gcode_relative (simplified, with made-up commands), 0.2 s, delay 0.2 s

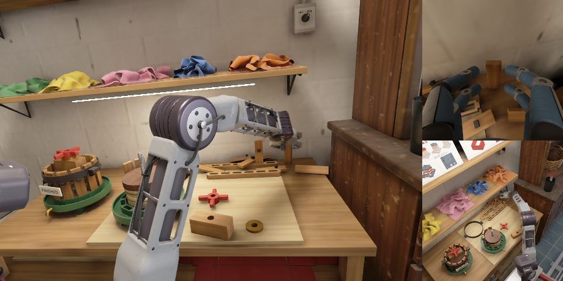R 916 -402 115, 83 -23 -50, -26 -97 1, 42, tips 18 -29 147, 18 29 147, -18 28 146, -18 -29 147. Base. Camera -54 -240 458, 94 14 -31, 11 -99 -11

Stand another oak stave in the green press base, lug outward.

G4 P0
